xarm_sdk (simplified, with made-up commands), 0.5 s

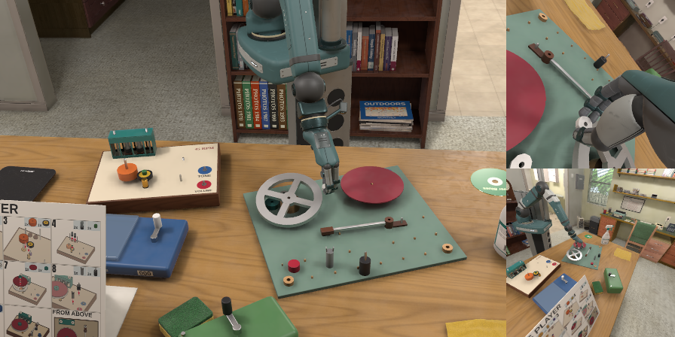R 158 581 78, 0 0 -100, 19 98 0, 16, tips 16 31 124, 24 61 125, 7 62 125. Base. Camera 680 1598 924, -26 -78 -57, -93 36 -6
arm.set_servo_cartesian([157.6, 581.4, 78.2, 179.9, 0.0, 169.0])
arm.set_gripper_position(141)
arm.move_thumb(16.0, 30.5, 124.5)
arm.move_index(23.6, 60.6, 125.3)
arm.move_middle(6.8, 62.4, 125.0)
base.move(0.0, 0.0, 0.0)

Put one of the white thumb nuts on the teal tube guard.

arm.set_servo_cartesian([226.8, 504.5, 111.6, 180.1, -0.2, 160.1])
arm.set_gripper_position(6)
arm.move_thumb(16.0, 40.6, 121.4)
arm.move_index(22.6, 56.6, 123.3)
arm.move_middle(5.8, 57.4, 123.0)
